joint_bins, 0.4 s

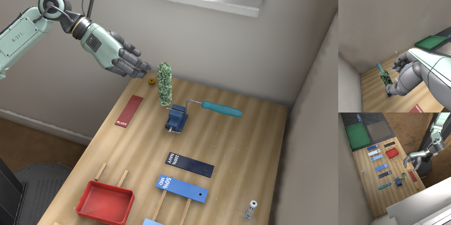R joints -25 -8 126 -43 -79 106, 563 63 272, 70 23 -68, 31 -95 0, 56, tips 19 19 149, 30 94 150, 8 93 150, -13 48 80. Torso joints 778. Base. Camera 611 -632 859, 3 64 -76, 100 -6 -1

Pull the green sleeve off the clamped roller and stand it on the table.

128 134 114 113 131 156 124 128 128 128 128 128 128 128 128 128 128 128 128 128 128 128 128
